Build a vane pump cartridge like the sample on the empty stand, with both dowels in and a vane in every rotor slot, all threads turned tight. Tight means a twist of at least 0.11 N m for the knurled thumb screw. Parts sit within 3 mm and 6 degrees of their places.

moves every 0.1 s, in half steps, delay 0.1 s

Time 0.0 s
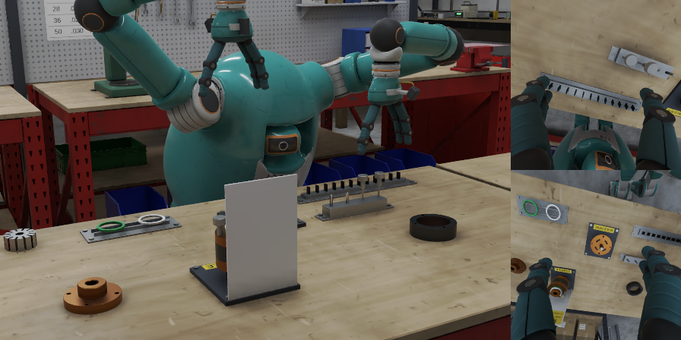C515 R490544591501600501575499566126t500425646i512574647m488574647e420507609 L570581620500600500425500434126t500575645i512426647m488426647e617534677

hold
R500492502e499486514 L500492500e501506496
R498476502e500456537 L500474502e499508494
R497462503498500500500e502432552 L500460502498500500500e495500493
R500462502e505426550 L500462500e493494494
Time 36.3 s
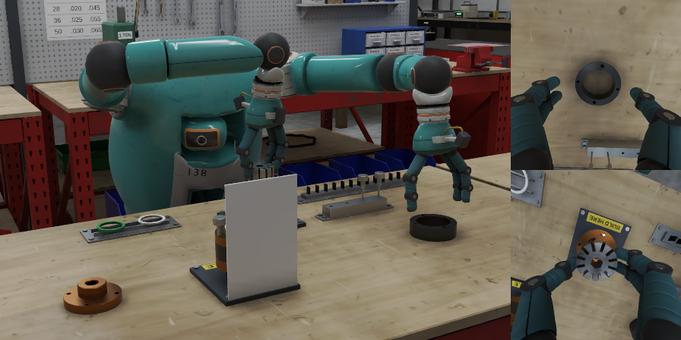C515 R502585583489599511566499575050t500466645i512534647m488534647e435532565 L586596561506599488411500455102t500560646i512441647m488441647e581546642

R500504500
R500504500
R500504502
R500506502
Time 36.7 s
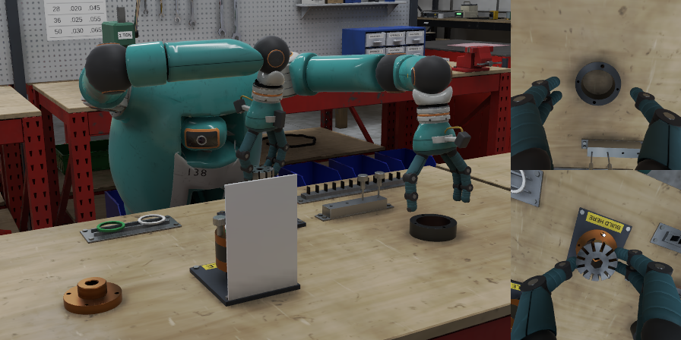C515 R502586583489599511567499575050t500466645i512534647m488534647e435533564 L586596561506599488411500455102t500560646i512441647m488441647e581546642

R500508500
R500510500
R500508500
R500508500
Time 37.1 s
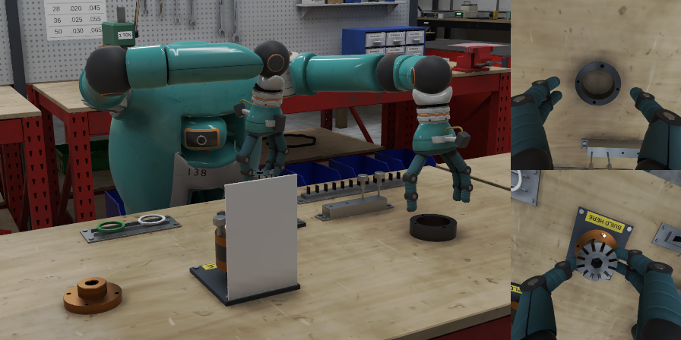C515 R502589583489599511566499575050t500466645i512534647m488534647e435534564 L586596561506599488411500455102t500560646i512441647m488441647e581546642

R500508500
R500508500
R500508500
R500508500
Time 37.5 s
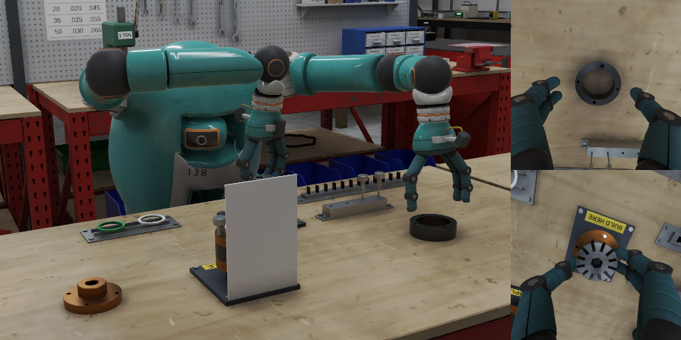C515 R502591583489599511566499575050t500466645i512534647m488534647e435535564 L586596561506599488411500455102t500560646i512441647m488441647e581546642

R500508500
R500508500
R500508502
R500508502
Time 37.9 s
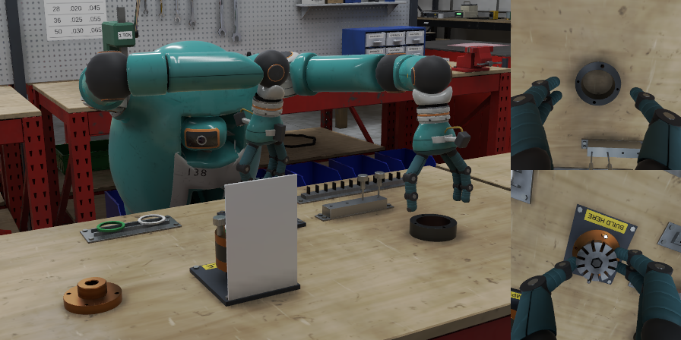C515 R502593583489599511567499575050t500466645i512534647m488534647e435536564 L586596561506599488411500455102t500560646i512441647m488441647e581546642

R500508500
R500508500
R500508500
R500508500
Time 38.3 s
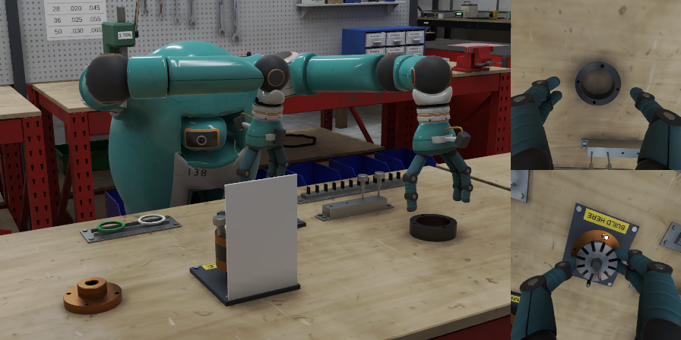C515 R502595583489599511567499575050t500466645i512534647m488534647e435537563 L586596561506599488411500455102t500560646i512441647m488441647e581546642

R500506500
R500504500
R500498500
hold
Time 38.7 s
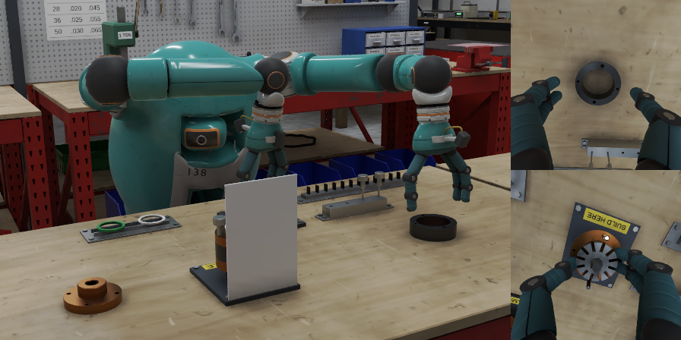C515 R502596583489599511567499575050t500466645i512534647m488534647e435538563 L586596561506599488411500455102t500560646i512441647m488441647e581546642

hold
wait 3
Rt500515497m500487497 L500502500
R500500500t500507499i500494499m500494499 L494514500
Rt500499500i500501500m500501500 L490528500
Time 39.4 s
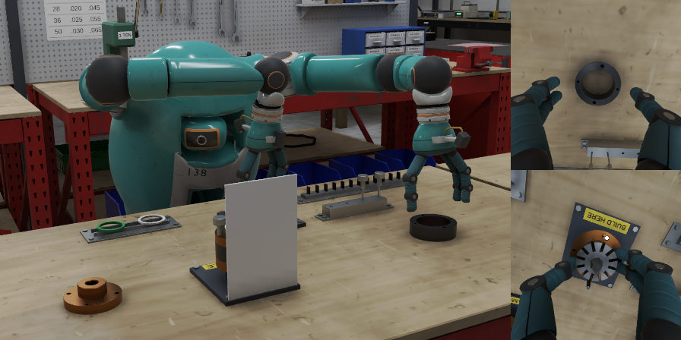C515 R502596583489599511567499575051t500466645i512534647m488534646e435538563 L585597561506599488411500455102t500560646i512441647m488441647e581546643

Rt500499500i500502500m500502500 L492542500
Rt500498500i500503500m500503500 L496548502t500494500i500504500m500504500
Rt500497500i500504500m500503500 L498540502t500493500m500505500
Rt500495500i500504500m500504500 L500524500i500505500m500505500
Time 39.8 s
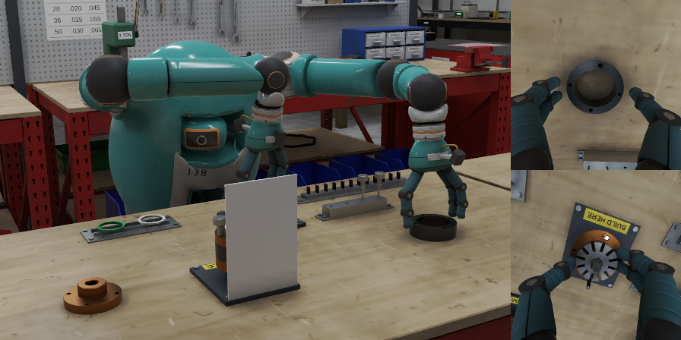C515 R502596583489599511567499575057t500463645i512537647m488537647e435538563 L584606561506599488411500455095t500556646i512443647m488444647e582551643

L500510500t500498500i500505500m500505500
R500498500 Li500505500m500505500
R500480500 Lt500499500i500505500m500505500
R500460500500498500500t500501500i500499500m500499500 Lt500498500i500505500m500505500
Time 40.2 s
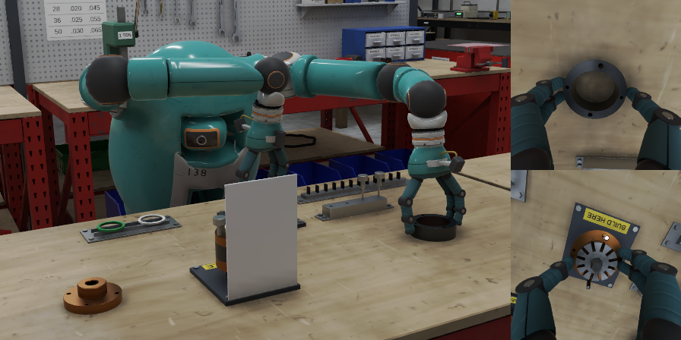C515 R502594583489599511567499575063t500459645i512540647m488540647e435537564 L584607561506599488411500455087t500554646i512449647m488449647e582551643

R496448496500496500500t500506500i500496500m500496500 Lt500497500i500505500m500505500
R490448486500488500500t500503500i500497500m500498500 Lt500496500i500501500m500499500
R469460453500464500500t500507499i500494499m500494499 Lt500501500m500501500
R446476423500440502500t500499500i500499500m500499500 Lt500493500i500506500m500507500
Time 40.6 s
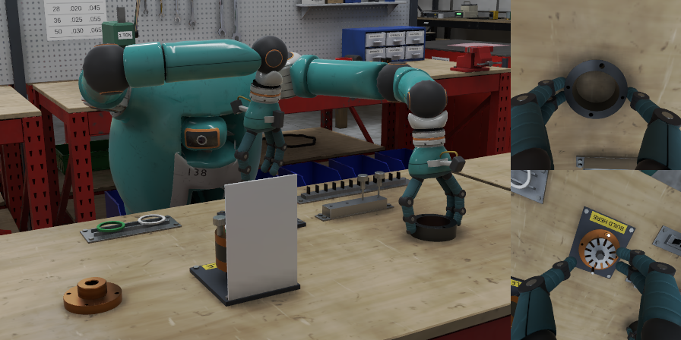C515 R499584579488599509556499583055t500464645i512536646m488536646e432532564 L584607561506599488411500455085t500552645i512450647m488450647e582551643

R431488404500426502500i500501500m500501500 L500500498t500485500i500513500m500514500
R429494400500422500500e436492494 Lt500479499i500518499m500518499
R427498400498420500500e436484498
R427498400498418502500 Lt500478498i500518499m500518499
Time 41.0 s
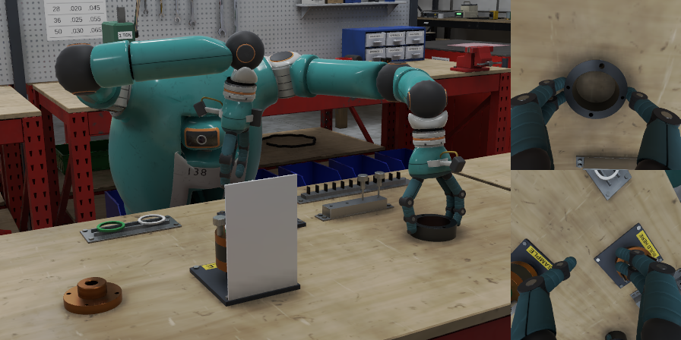C515 R484582558486599501504499600057t500462645i512536646m488537646e418531562 L584607561506599488411500455081t500550646i512452647m488453647e582551643

R427504400500418502500
R429502398500420500500
R427508400498420500500
R427508400498418500500
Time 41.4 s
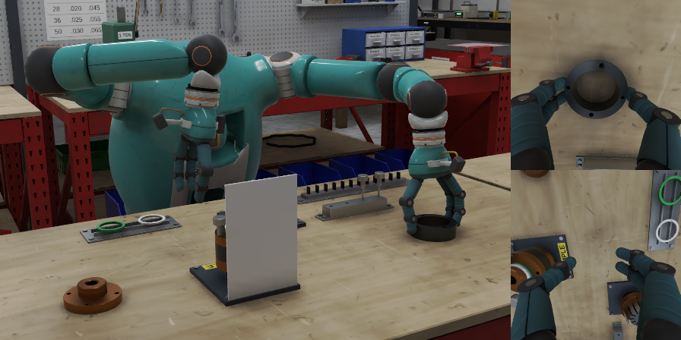C515 R468583536488599493447499585058t500462645i512537646m488537646e405534562 L584607561506599488411500455080t500550646i512452647m488453647e582551643

R427510402500418502500
R427512402500420502500
R427514400498420500500
R429516400498420500500
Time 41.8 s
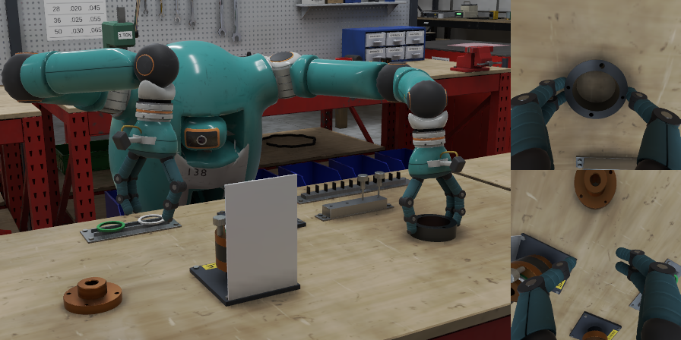C515 R453586514494599487409500541058t500462645i512537646m488537646e395537563 L584607561506599488411500455080t500550646i512452647m488453647e582551643

R429522402500420502500
R431528406500424502500
R446532425500440500500
R467534451500460500500
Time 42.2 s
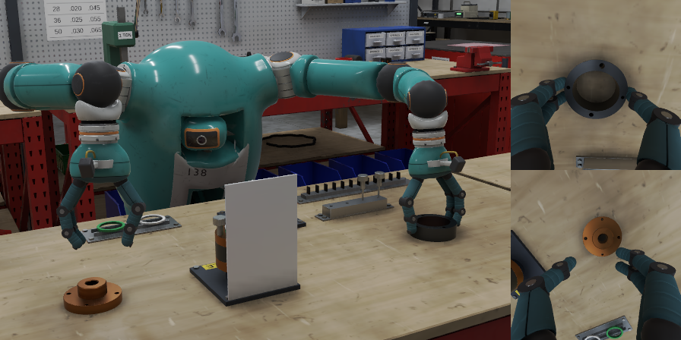C515 R439591495501599487401500489058t500462645i512537646m488537646e394541563 L584607561506599488411500455080t500550646i512452647m488453647e582551643

R485522476498478500500
hold
hold
hold
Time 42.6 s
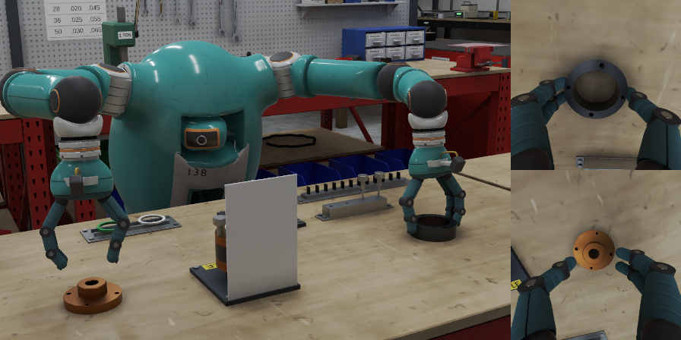C515 R437594492503599486402500480058t500462645i512537646m488537646e395543562 L584607561506599488411500455080t500550646i512452647m488453647e582551643

L500482500
L496462500
R500500500 L484438502
L462422511500498500500
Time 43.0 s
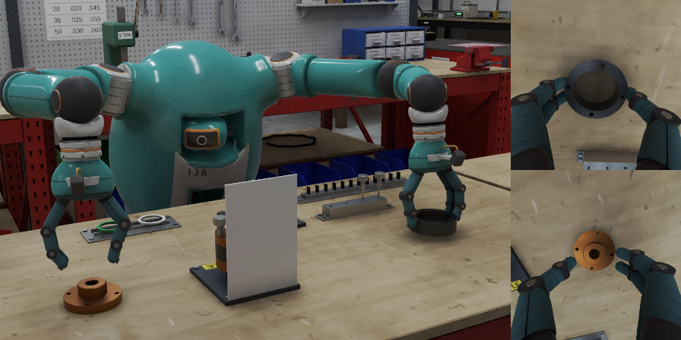C515 R437594492503599486402500480058t500462645i512537646m488537646e395543563 L583601561506599488411500455080t500550646i512452647m488453647e582548643

L436426518500496500500
L417438520500494500500
L407452525500494500500
L403458527500496500500
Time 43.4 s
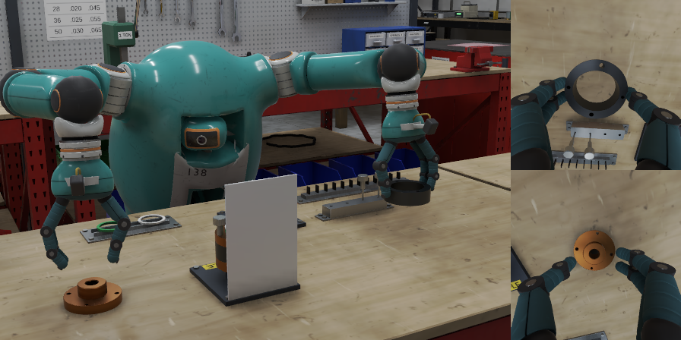C515 R437594492503599486402500480058t500462645i512537646m488537646e395543563 L567588566507599488412500452080t500550646i512453647m488453647e582542644

L399466527500496500500
L397472527500494502500
L397476527500494502500
L397478529500494502500
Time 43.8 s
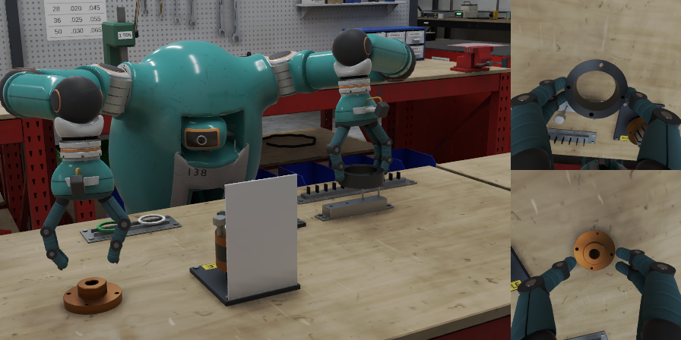C515 R437594492503599486402500480058t500462645i512537646m488537646e395543562 L545582572507599488414500448080t500550646i512453647m488453647e579539642

L395482529502494500500
L397484527500494500500
L395488527500494500500
L395490529500494502500
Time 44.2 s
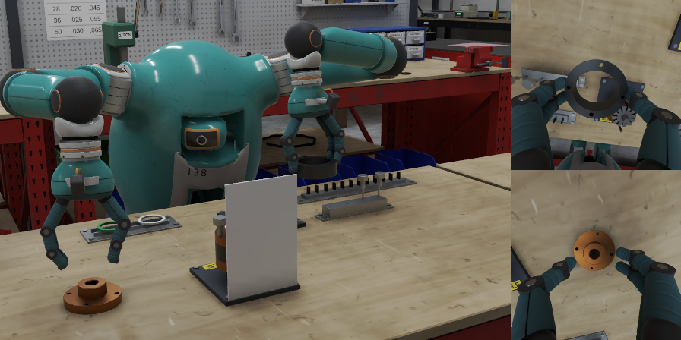C515 R437594492503599486402500480058t500462645i512537646m488537646e395543562 L523580578508599488417500444080t500550646i512453647m488453647e572536635

L395498529500494502500
L403506527e451492465
L431520520502498500500e463498475
L462526511500498500500
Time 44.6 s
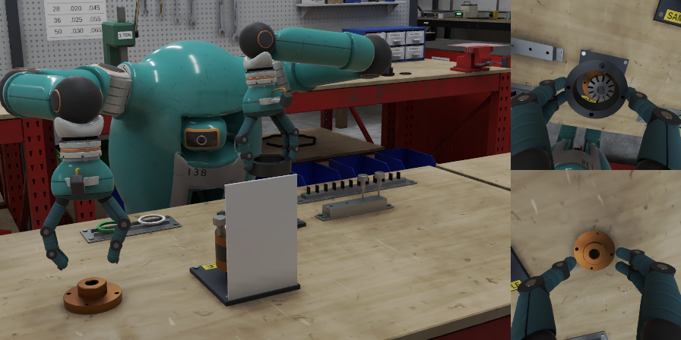C515 R437594492503599486402500480058t500462645i512537646m488537646e395543563 L503582583508599489419500442080t500550646i512453647m488453647e562535628

L488520504
hold
hold
L498496500
hold
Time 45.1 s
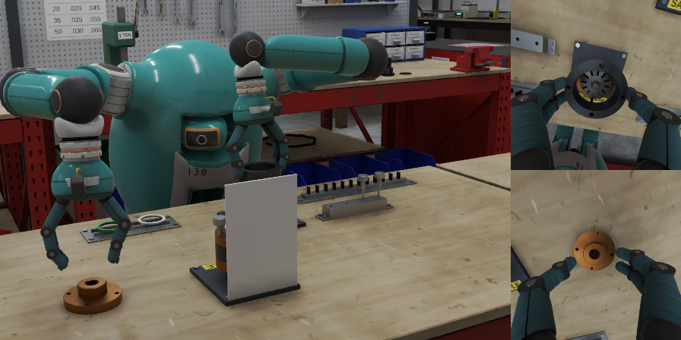C515 R437594492503599486402500480058t500462645i512537646m488537646e395543563 L502585584508599489419500441080t500550646i512453647m488453647e561536627

L500496500
hold
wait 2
L500498502
L500502502500502500500
